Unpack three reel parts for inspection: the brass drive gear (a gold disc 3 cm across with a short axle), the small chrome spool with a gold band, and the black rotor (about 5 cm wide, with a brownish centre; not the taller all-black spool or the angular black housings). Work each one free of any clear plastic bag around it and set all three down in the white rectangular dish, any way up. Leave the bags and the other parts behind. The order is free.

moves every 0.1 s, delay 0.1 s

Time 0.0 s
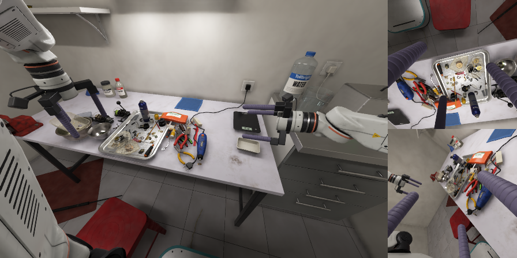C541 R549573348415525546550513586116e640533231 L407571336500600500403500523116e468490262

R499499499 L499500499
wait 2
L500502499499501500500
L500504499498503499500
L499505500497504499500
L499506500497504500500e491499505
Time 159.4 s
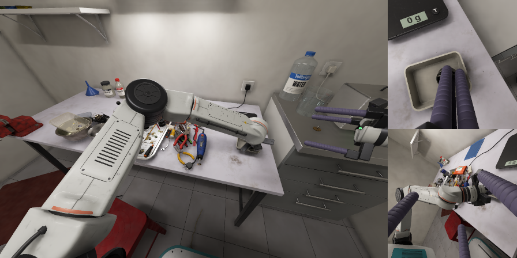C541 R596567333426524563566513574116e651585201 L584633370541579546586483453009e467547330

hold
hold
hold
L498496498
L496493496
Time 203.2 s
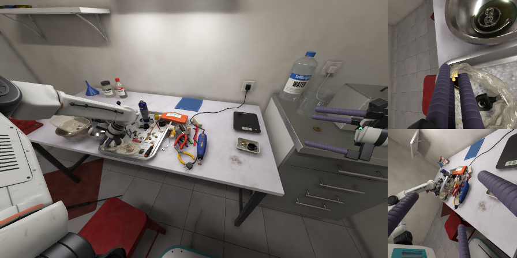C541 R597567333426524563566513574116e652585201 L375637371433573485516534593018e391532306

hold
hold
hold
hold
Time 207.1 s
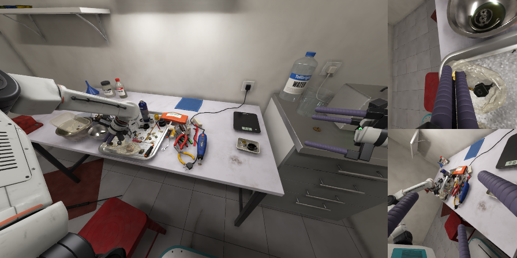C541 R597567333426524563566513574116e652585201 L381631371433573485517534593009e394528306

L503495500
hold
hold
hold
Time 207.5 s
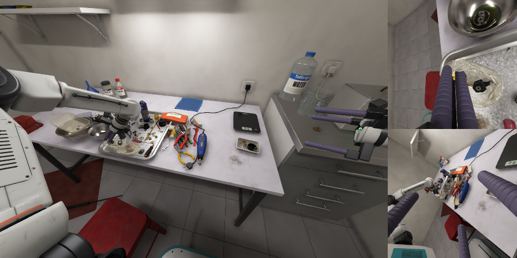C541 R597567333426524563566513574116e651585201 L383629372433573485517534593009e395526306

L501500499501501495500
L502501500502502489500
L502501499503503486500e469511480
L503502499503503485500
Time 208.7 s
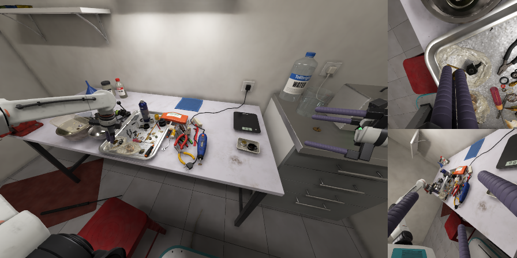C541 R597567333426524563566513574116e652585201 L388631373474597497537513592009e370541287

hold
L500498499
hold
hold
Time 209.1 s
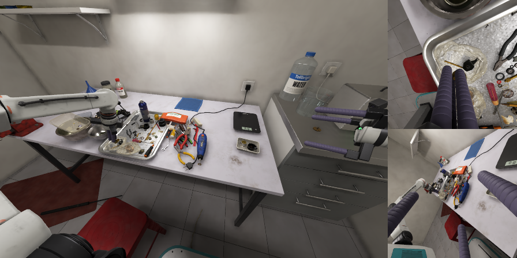C541 R597567333426524563566513574116e652585201 L390629373474596497537513592009e371539288

L505492502501504501500
L511485504502507503500
L517478506503510505500
L522476508504513505500
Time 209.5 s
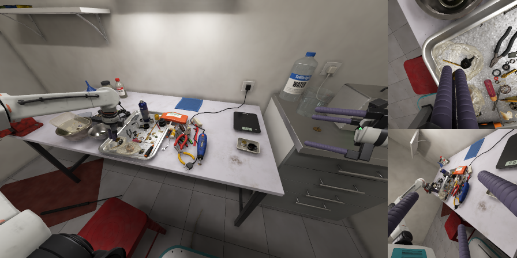C541 R597567333426524563566513574116e652585201 L392627374473596499541512590009e372537288

L527475510505515506500e511488505
L531477512505516506500e513488507
L534480513505516507500e517487511
L537482513505516507500
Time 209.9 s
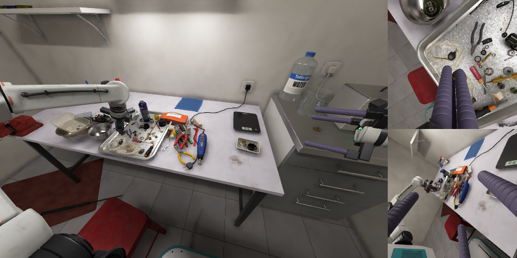C541 R597567333426524563566513574116e652585201 L404616379464593513559512580009e377531290

L539484512505517507500
L539484512506517506500
L540487511506517506500e517492511
L540489510505517507500e518493512
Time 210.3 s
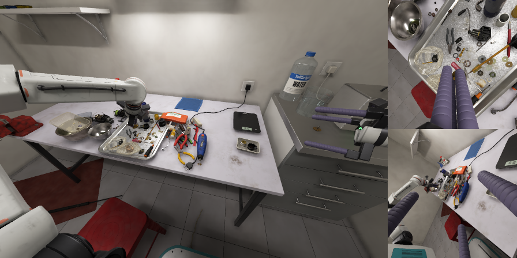C541 R597567333426524563566513574116e651585201 L421609385460587530576514563009e385525294

L541492508505517507500e519493513
L542492507506517506500
L543494506506517506500
L543496505505517507500e522495513
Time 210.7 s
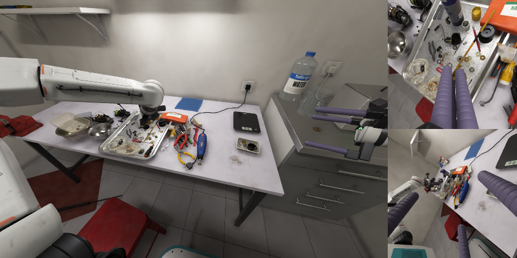C541 R597567333426524563566513574116e651585201 L439605389461579546588518543009e394521299

L543497504505517507500e521497513
L543496504505517506500e521497512
L544496504505517506500e522498512
L544497503506517507500e522499512
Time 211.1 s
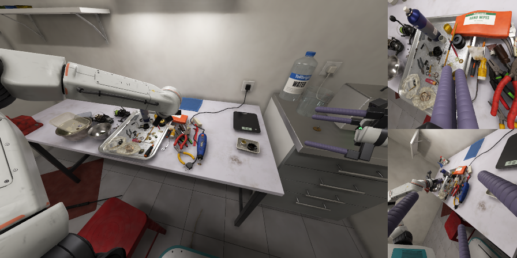C541 R597567333426524563566513574116e651585201 L459604391466571562594526521009e404518304

L543498501506517507500e521499512
L543499499505517506500e521500511
L544501497504517506500e520501510
L543502495503517505500e520503510
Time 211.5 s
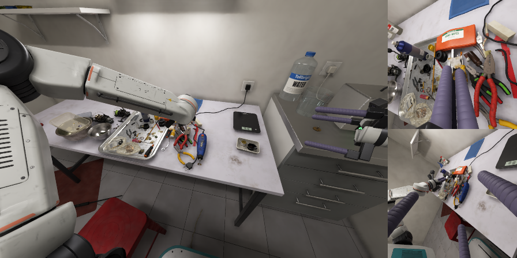C541 R597567333426524563566513574116e651585201 L479603392476563574593536500009e414517309

L547503493501516503500e519503511
L550506490498516501500e519506512
L551509487497516500500e519507512
L552509485497516500500e519508512
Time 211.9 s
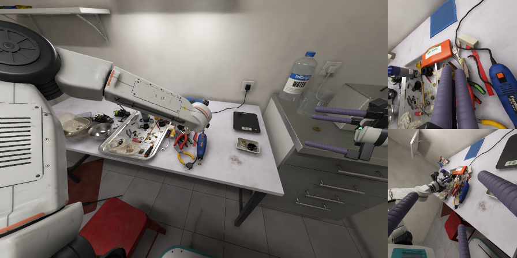C541 R597567333426524563566513574116e651585201 L497605390489560579589541481009e423518314

L552510482496516500500e520509512
L551512481496516500500e521510511
L551512481496515500500e521512512
L551512480496515500500e522513512
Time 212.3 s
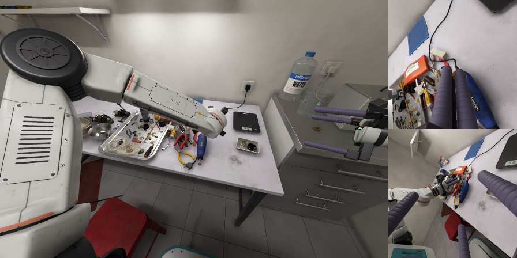C541 R597567333426524563566513574116e651585201 L523610382509565576580540456009e432521318

L549513481496515500500e522513511
L548514481496515500500e522515511
L545515484497515499500e521517512
L540517486497514499500e520519511
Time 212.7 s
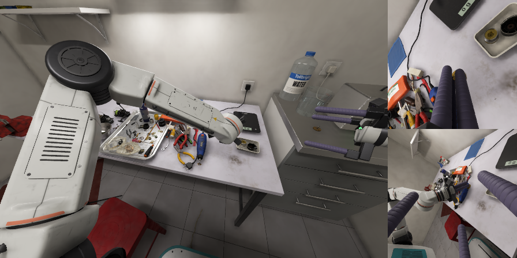C541 R597567333426524563566513574116e651585201 L545616374524569568567538437009e443527323

L535518488497512500500e519520511
L530517491498510500500
L524514493498508500500
L517511495498507500500
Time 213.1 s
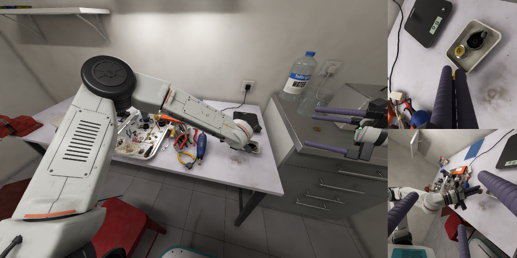C541 R596567333426524563566513574116e651585201 L560623369535572560556536425009e451534327

L508505497
L502500499
hold
hold
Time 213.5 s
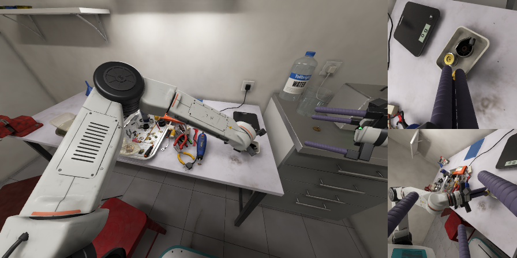C541 R596567333426524563566513574116e651585201 L567627367539573556550534420009e454537328

hold
hold
L498499499
hold
L498498500
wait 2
L499499499
L501501502502500498500
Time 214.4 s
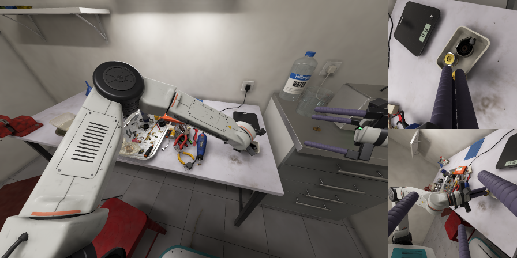C541 R596567333426524563566513574116e651585201 L567627367539573556550534420009e454536328

L504505507505500496500e503513506
L506507510507500495500e504517507
L506507510507500495500e505516506
L504506506505500497500e504513505
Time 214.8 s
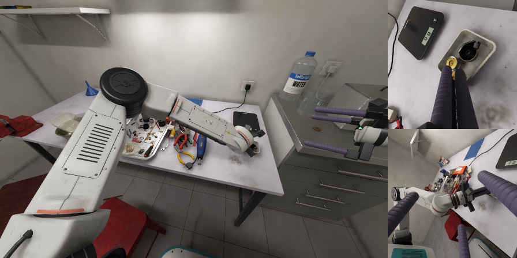C541 R596567333426524563566513574116e651585201 L569630371543567561552537423009e454540329

L502505502e503509504
L500506500e503508503
L499506500e502506502
L499506500e503505501
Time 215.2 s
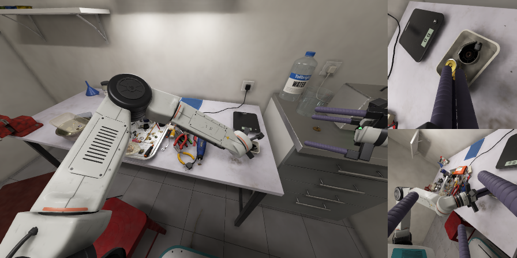C541 R596567333426524563566513574116e651585201 L570633372544564563552538424009e456544331

L499505500
L499506500
L499506500
L499506500
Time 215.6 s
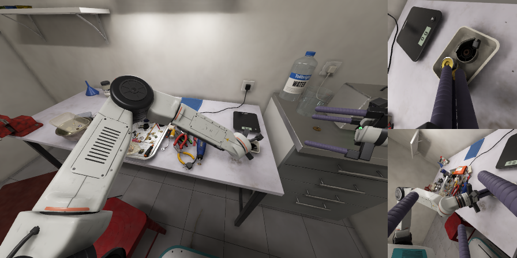C541 R596567333426524563566513574116e651585201 L570636372544564563552538424009e456546332

hold
hold
L499503500499500500510
L499502500499500500508
hold
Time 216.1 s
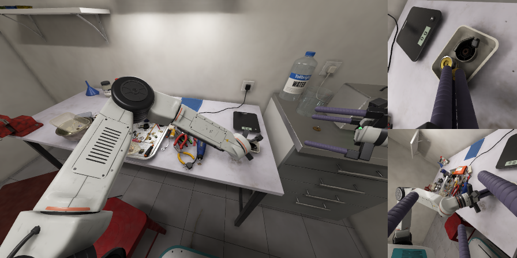C541 R597567333426524563566513574116e651585201 L570636373544564563553539424009e457546332

L499500499
L497495496
L496491495
L495488494
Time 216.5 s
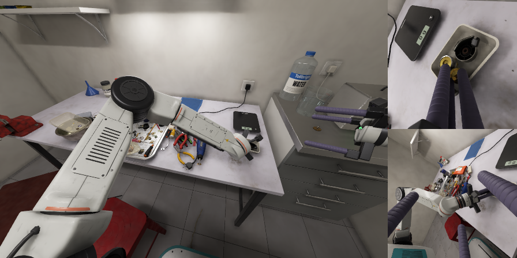C541 R596567333426524563566513574116e651585201 L570636372544564562552538424017e456546331

L494487493
L493482492e493490497
L493479490e492488496
L494480491e494487495
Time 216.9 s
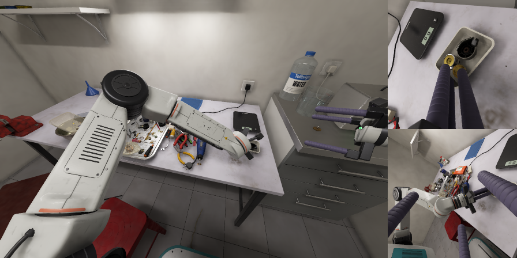C541 R596567333426524563566513574116e651585201 L568630369544564563553538424017e453541330

L495484493e495490496
L497490497
hold
hold
